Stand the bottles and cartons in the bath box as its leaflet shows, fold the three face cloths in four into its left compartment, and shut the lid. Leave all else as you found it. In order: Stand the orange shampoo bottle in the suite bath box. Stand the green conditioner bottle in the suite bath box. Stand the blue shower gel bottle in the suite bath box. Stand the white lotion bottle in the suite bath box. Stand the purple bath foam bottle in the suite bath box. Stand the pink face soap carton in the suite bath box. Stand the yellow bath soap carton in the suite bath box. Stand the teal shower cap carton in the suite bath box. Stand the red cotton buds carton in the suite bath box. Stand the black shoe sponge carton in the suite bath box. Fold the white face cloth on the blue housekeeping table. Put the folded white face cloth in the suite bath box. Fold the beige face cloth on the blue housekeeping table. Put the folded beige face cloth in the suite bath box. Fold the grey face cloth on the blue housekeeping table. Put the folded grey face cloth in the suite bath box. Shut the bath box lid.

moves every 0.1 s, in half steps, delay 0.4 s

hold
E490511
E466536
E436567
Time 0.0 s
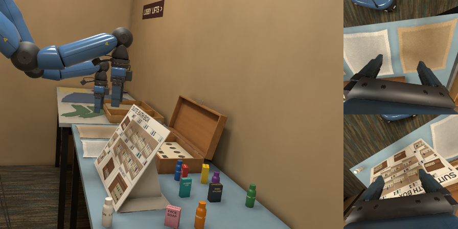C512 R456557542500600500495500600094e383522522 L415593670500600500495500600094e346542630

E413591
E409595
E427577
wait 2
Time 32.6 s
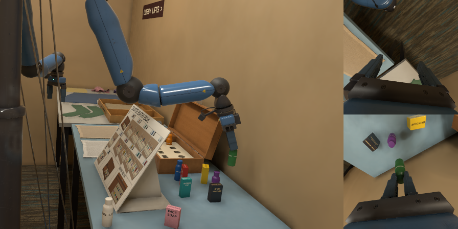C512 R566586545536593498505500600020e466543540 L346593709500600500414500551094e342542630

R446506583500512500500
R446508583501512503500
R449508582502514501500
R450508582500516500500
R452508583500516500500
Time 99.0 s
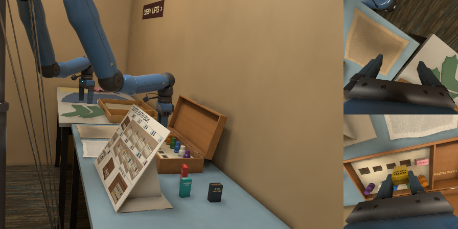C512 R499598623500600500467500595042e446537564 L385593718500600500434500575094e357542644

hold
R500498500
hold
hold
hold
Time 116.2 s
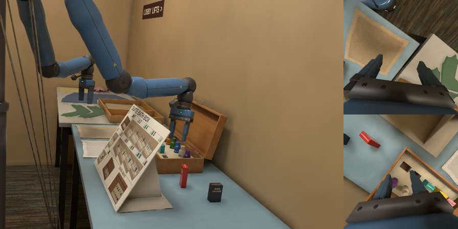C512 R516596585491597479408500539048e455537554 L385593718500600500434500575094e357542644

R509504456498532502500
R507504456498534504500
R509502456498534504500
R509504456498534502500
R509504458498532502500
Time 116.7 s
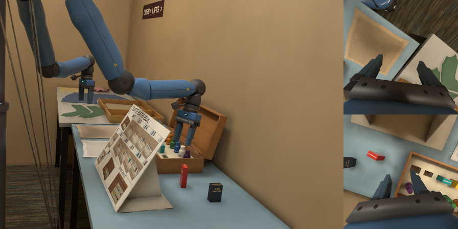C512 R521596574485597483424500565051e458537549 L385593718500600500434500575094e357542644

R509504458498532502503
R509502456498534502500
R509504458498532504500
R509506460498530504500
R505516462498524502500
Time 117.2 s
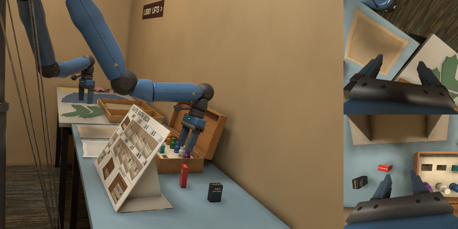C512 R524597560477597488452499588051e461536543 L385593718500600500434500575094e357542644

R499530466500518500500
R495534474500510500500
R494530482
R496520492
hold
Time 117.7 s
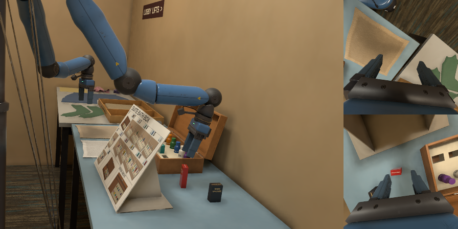C512 R526600549471596494480500598054e465534538 L385593718500600500434500575094e357542644

hold
hold
R498506500
R498514500
R500522500
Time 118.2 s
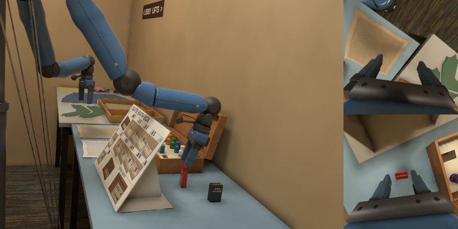C512 R525606545471596495484500599054e465535536 L385593718500600500434500575094e357542644

R500526500
R500524500
R500516500
R500508500
hold
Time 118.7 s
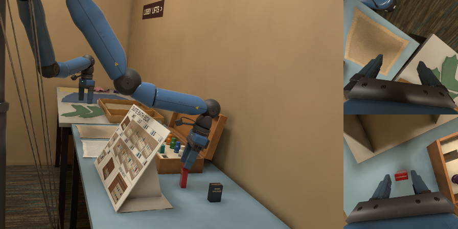C512 R525609545471596495484500599054e465534536 L385593718500600500434500575094e357542644

hold
R500498500500500500497
hold
hold
hold
R500500500500500500497
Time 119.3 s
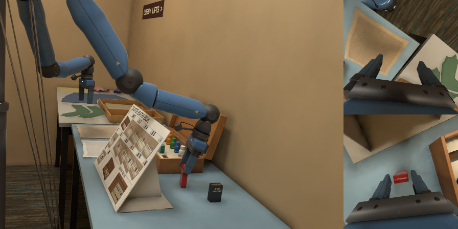C512 R525613545471596495484500599054e466534537 L385593718500600500434500575094e357542644

hold
R498500500500500500497
hold
R500498500500500500497
hold
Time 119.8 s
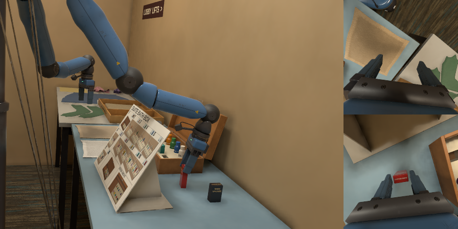C512 R525613545471596495484500599048e467533537 L385593718500600500434500575094e357542644

R500500500500500500497
hold
R500500500500500500497
hold
R500498500500500500497
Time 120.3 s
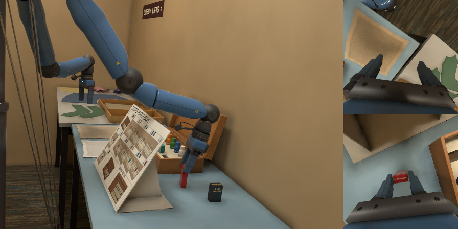C512 R525613545471596495484500599039e466533537 L385593718500600500434500575094e357542644

hold
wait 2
R500488500
R502474500
R504458502
R504448508
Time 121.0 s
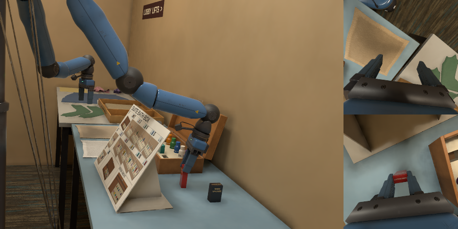C512 R525613545471596495484500599035e467533537 L385593718500600500434500575094e357542644

R505446524500498500500
R505450540500496500500
R503456554500492500500
R498464562500490500500
R490476572500490500500
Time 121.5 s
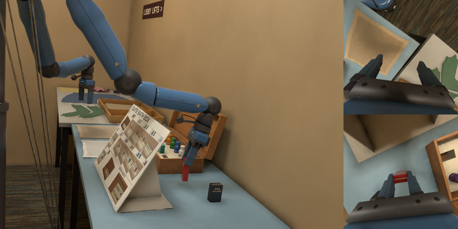C512 R526606546471596495484500599035e465534537 L385593718500600500434500575094e357542644

R478488577500490500500
R472496583500488500500
R468500585500488500500
R466500579500492500500
R466502573500494502500
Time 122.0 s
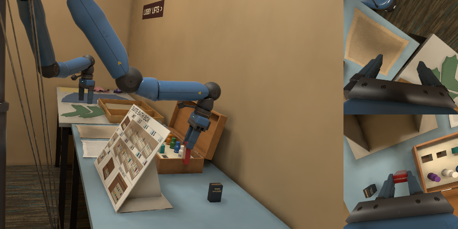C512 R526594561472596493477500597035e465533543 L385593718500600500434500575094e357542644

R462504567
R460506561502500500500
R461510555
R465514549
R475522533
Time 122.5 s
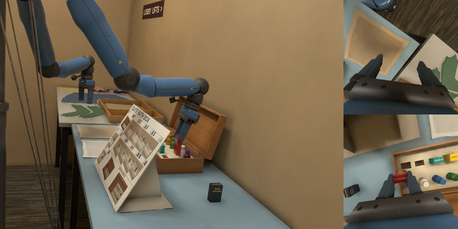C512 R517594584472596490468501595035e462533553 L385593718500600500434500575094e357542644

R488528518
R494524508
R498518502
R498510498
hold
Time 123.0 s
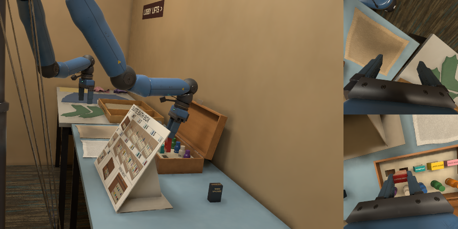C512 R507598598473596490468501595035e458534558 L385593718500600500434500575094e357542644

hold
R500500500
hold
hold
R500502500
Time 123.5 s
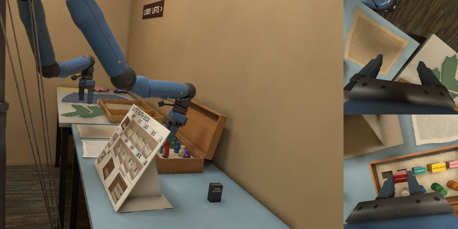C512 R506602599472596490468500595035e458533559 L385593718500600500434500575094e357542644

R500504500500498500500
R498510500
R498516500
R500520500
R500522500
R500524500
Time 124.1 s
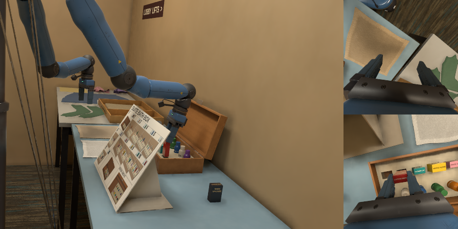C512 R506603599472596490467500594035e458533559 L385593718500600500434500575094e357542644

R500522500
R500516500
R500510500
R500506498
hold
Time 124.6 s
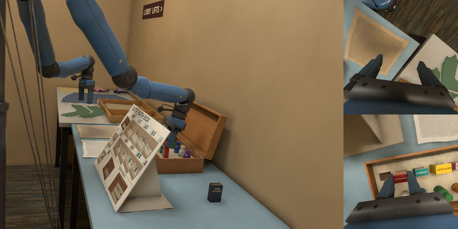C512 R506609599472596490467500594035e459532560 L385593718500600500434500575094e357542644

hold
hold
R500500500500500500511
hold
hold
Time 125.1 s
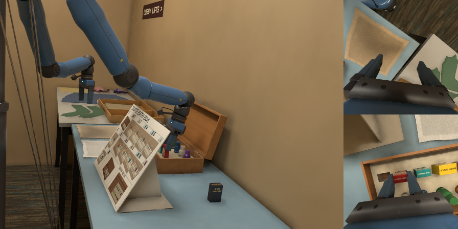C512 R506611599472596490467500594035e460531561 L385593718500600500434500575094e357542644

hold
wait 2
R500492500
R498482500
R498468498
R500454498500498500500
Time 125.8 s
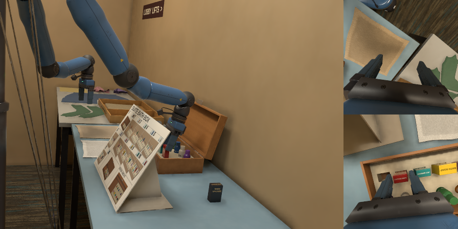C512 R506612599472596490467500594046e460531561 L385593718500600500434500575094e357542644

R508450488500494500503
R515462474500488500500
R525476459500480500505
R534488443500472500500
R540494435502466498506
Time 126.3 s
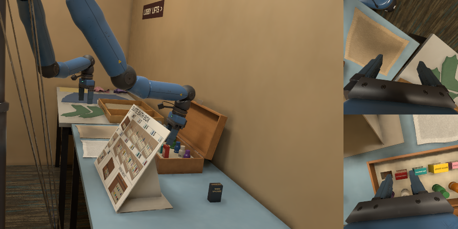C512 R506603599473596490466500594046e458533559 L385593718500600500434500575094e357542644

R540498435502466498500
R540498435500468498500
R540496435500468498500
R540496435500466498505
R540498435500466498500
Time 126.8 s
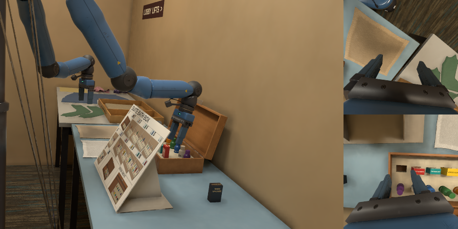C512 R514599586476596486447500585053e459534555 L385593718500600500434500575094e357542644

R540500437500466500500
R538502437498466500500
R536506439498468498500
R534506439498468500500
R532506439498466500500
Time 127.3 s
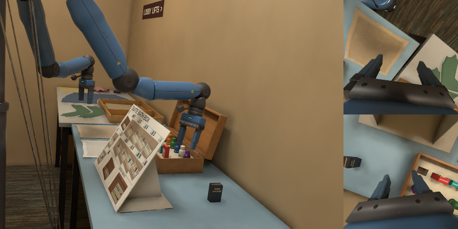C512 R526598566484597480421500561058e462534549 L385593718500600500434500575094e357542644

R534506441498466500500
R532508441496466500500
R532506441496468500500
R532508443498468500500
R534506441498466500500
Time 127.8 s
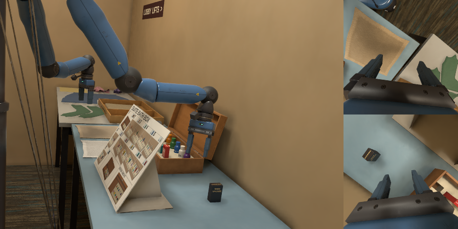C512 R535599551490596475407500536058e465534544 L385593718500600500434500575094e357542644

R534508441498466500500
R534510443498468498500
R529518451498468498500
R525530459498468500500
R521534471498474500500
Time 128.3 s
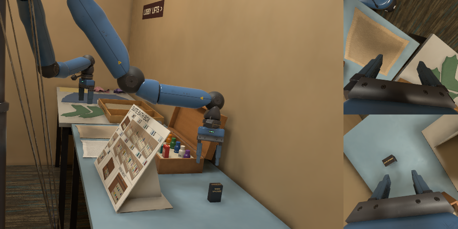C512 R545602533499596471400499501058e467533538 L385593718500600500434500575094e357542644

R514530484500482500500
R508520492500490498500
R502508496500496498500
hold
hold
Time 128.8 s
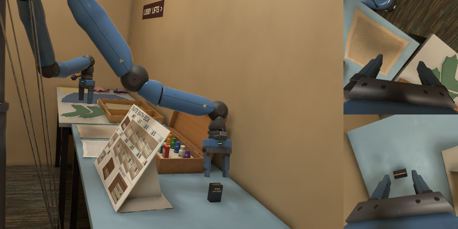C512 R552609522508595470404499474058e471530534 L385593718500600500434500575094e357542644

hold
hold
R498506500
R498514502
R500522502
R498526500
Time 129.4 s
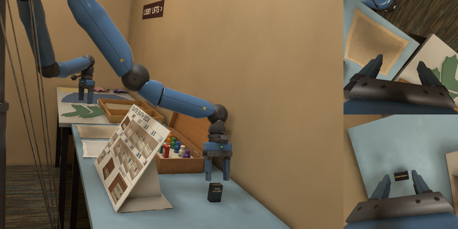C512 R553611521509595471404500471058e472530533 L385593718500600500434500575094e357542644

R498522500
R500516500
R500508500
R500502500
hold
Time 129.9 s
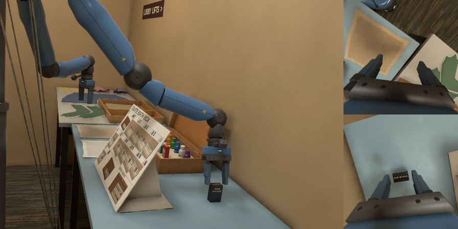C512 R553616521509595471404500471058e474528533 L385593718500600500434500575094e357542644

hold
R500498500500500500497
hold
R500500500500500500496
hold
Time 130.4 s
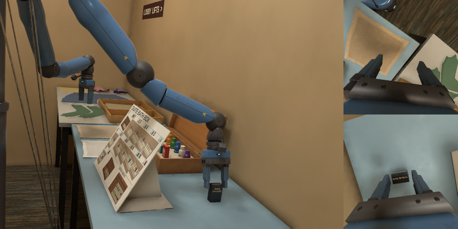C512 R553618521509595471404500471058e476527533 L385593718500600500434500575094e357542644

hold
R498500500500500500497
hold
R500500500500500500497
hold
R500498500500500500497
hold
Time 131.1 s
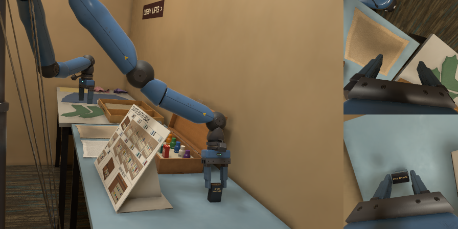C512 R553618521509595471404500471051e476527533 L385593718500600500434500575094e357542644

R500500500500500500497
hold
R500498498500500500497
hold
hold
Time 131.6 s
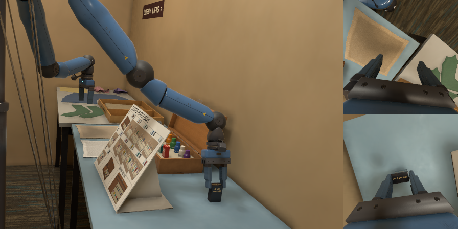C512 R553618521509595471404500471045e476527533 L385593718500600500434500575094e357542644

hold
hold
R500488500
R500476502500502500500
R496466508500506500500
R490460514500512500500
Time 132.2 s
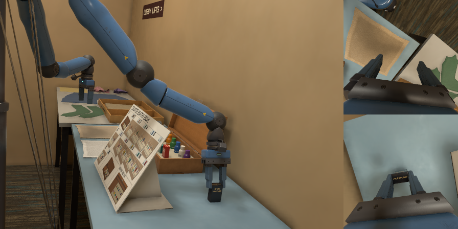C512 R553618521509595471404500471041e476527533 L385593718500600500434500575094e357542644

R485466520500520500500
R481474528500528500500
R479480533500532500500
R479480533500532502500
R479482533500532502500
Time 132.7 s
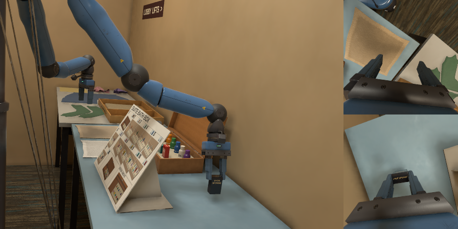C512 R551610523507595470403500477041e471530534 L385593718500600500434500575094e357542644

R479482533500534500500
R479482531500534500500
R479484531500532500500
R479488531500532500500
R479492531500532500500
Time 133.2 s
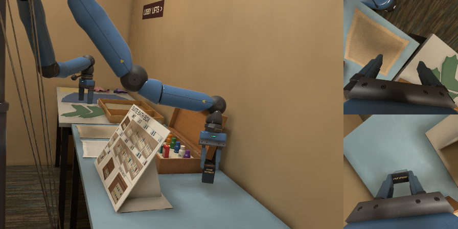C512 R546604532498595469400500508041e470531538 L385593718500600500434500575094e357542644

R481492530500532500500
R479494529500532502500
R479494531500532502500
R479494529500532500500
R479494529500532500500
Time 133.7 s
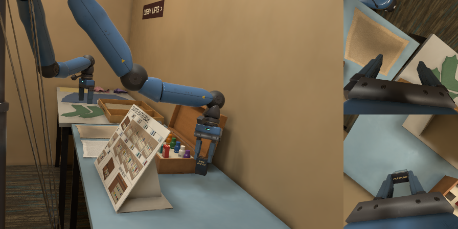C512 R540601540489595471407500536041e470531541 L385593718500600500434500575094e357542644

R477494531502532500500
R479494531502534500500
R479496529500534500500
R481494532500532500500
R477494533500530500500
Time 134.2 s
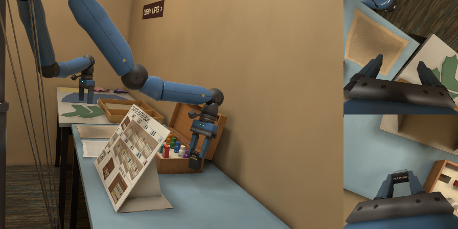C512 R534599550480595476424500565041e470530543 L385593718500600500434500575094e357542644

R475494539500528500500
R471498547500526500500
R464500557500522500500
R456502567502518500500
R456502569502516500500
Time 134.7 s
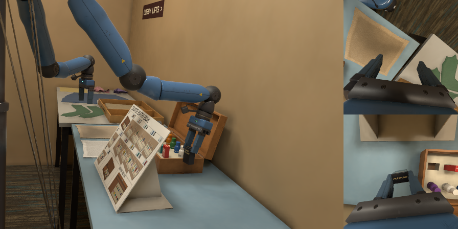C512 R528598559474595483448501585041e468531545 L385593718500600500434500575094e357542644

R458504563500512502500
R465510553500508502500
R471518543
R479526529
R488528516
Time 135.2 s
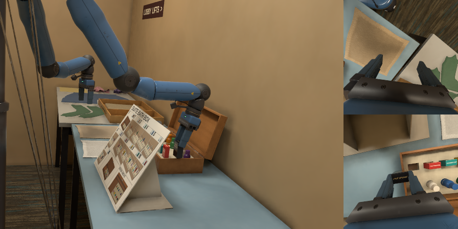C512 R517598576471595489465501594041e462534549 L385593718500600500434500575094e357542644

R496526506
R498520502
hold
hold
hold
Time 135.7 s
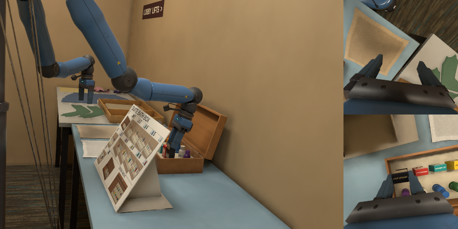C512 R511604585470595489467501594041e460534553 L385593718500600500434500575094e357542644

R500502498
R500506498500500498500
R500508500
R500512500
R500516500502500500500
R500516500
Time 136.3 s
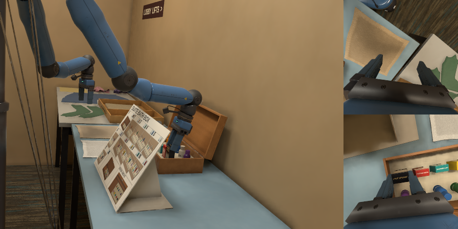C512 R511607585470595489467500594041e460534554 L385593718500600500434500575094e357542644

R500518500
R500518500
R498518500
R500516500
R500512500
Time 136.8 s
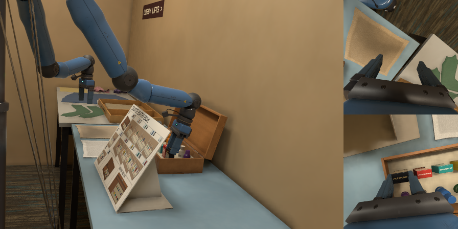C512 R511611585471595490467500594041e460534554 L385593718500600500434500575094e357542644

R500508500
hold
hold
hold
R500500498500502500505
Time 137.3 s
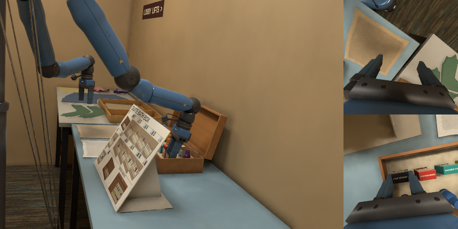C512 R511615585471595490467500594041e462532555 L385593718500600500434500575094e357542644

hold
R500498500
hold
hold
hold
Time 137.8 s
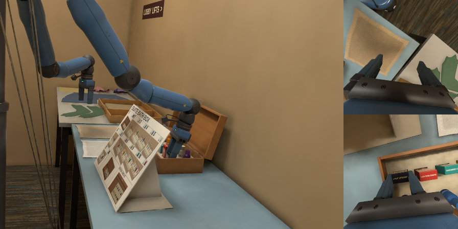C512 R511616585471595490467500595041e462532555 L385593718500600500434500575094e357542644

R500496500
R500488500
R498476500
R498464500
R498458500
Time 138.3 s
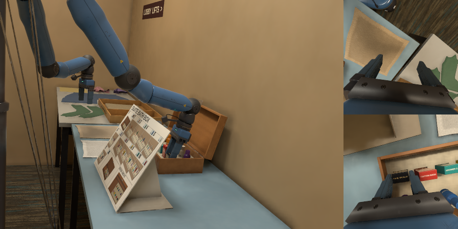C512 R511616585471595490468500595046e462532555 L385593718500600500434500575094e357542644

R498456500
R500456502500502498500
R502458506500504496500
R502462516500510494503
R503464528502516488500
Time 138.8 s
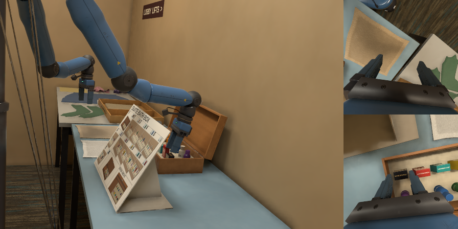C512 R511608585471595490468500595046e460534553 L385593718500600500434500575094e357542644

R505466534502522484500
R505470536502524482500
R505470538502524482505
R505470538502524482500
R505476532502522484500
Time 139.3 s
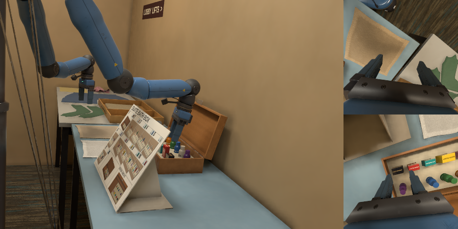C512 R512597589477597493475501597046e456536553 L385593718500600500434500575094e357542644

R503484522502516490500
R502490514502508494500
hold
hold
hold
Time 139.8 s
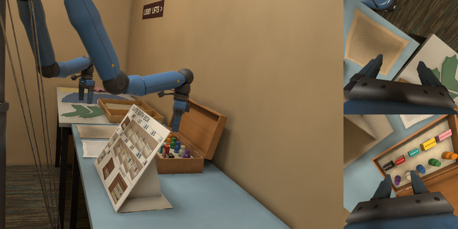C512 R513589599493600499499501600051e452538554 L385593718500600500434500575094e357542644

B501502498
B503510493
B505520487
R498498504 B508531480
B511541473
B514549468
